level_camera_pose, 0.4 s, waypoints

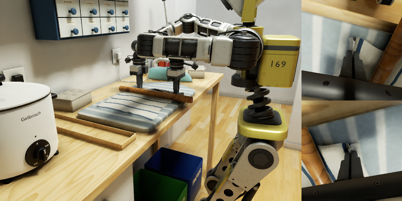R -61 344 1201, 0 100 0, 48 -1 88, 2. L 118 344 1092, 1 100 0, -48 1 -88, 2. Base. Camera 380, 0 33 94, 100 1 0
R485586550500600500548499588002 L530586523501600500452501412002 B500500500

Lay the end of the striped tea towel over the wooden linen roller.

R484579549500600501548499588005 L529579522501600501452501412004
